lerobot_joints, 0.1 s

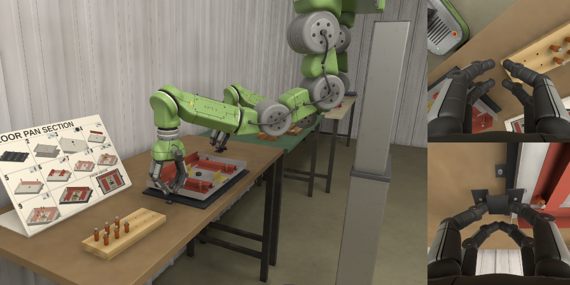R joints -16 -8 34 85 137 115 66, 524 -93 945, 31 -1 -95, -1 100 -1, 24, tips 19 -21 146, 18 19 146, -18 5 146, -18 -5 146. L joints 40 -16 67 55 50 -135 -115, 396 462 969, 0 0 -100, 58 81 0, 11, tips 19 13 146, 18 -14 146, -18 -14 146, -18 14 146. Torso joints 825. Base. Camera -124 1178 1352, 45 -85 -27, -88 -47 2
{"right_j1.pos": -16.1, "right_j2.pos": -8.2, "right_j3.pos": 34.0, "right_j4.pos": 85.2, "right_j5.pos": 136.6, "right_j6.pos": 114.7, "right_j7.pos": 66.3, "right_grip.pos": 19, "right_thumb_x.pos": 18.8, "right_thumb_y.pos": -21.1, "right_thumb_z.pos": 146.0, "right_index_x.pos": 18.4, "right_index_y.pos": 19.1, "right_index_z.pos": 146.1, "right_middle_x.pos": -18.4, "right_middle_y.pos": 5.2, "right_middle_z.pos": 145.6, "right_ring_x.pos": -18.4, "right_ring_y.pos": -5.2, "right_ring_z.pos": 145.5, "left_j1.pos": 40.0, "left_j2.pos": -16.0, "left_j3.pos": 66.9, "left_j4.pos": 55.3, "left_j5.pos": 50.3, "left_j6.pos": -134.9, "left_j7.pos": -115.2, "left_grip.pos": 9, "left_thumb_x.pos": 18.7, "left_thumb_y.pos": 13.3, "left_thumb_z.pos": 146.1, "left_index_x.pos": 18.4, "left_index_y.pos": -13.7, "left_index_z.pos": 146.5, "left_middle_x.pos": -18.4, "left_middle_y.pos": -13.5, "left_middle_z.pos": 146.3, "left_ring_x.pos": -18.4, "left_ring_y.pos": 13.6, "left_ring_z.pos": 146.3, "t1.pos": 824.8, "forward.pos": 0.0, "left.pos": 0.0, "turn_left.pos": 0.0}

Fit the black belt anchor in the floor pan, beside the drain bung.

{"right_j1.pos": -23.8, "right_j2.pos": -6.6, "right_j3.pos": 33.2, "right_j4.pos": 84.2, "right_j5.pos": 134.4, "right_j6.pos": 115.5, "right_j7.pos": 73.1, "right_grip.pos": 7, "right_thumb_x.pos": 18.8, "right_thumb_y.pos": -5.2, "right_thumb_z.pos": 140.0, "right_index_x.pos": 18.4, "right_index_y.pos": -3.8, "right_index_z.pos": 137.1, "right_middle_x.pos": -18.4, "right_middle_y.pos": -14.7, "right_middle_z.pos": 134.7, "right_ring_x.pos": -18.4, "right_ring_y.pos": 14.7, "right_ring_z.pos": 134.6, "left_j1.pos": 40.0, "left_j2.pos": -16.0, "left_j3.pos": 66.9, "left_j4.pos": 55.3, "left_j5.pos": 50.4, "left_j6.pos": -134.9, "left_j7.pos": -115.3, "left_grip.pos": 9, "left_thumb_x.pos": 18.7, "left_thumb_y.pos": 12.9, "left_thumb_z.pos": 145.7, "left_index_x.pos": 18.4, "left_index_y.pos": -13.9, "left_index_z.pos": 146.5, "left_middle_x.pos": -18.4, "left_middle_y.pos": -13.1, "left_middle_z.pos": 145.9, "left_ring_x.pos": -18.4, "left_ring_y.pos": 13.9, "left_ring_z.pos": 146.3, "t1.pos": 824.9, "forward.pos": 0.0, "left.pos": 0.1, "turn_left.pos": 0.0}
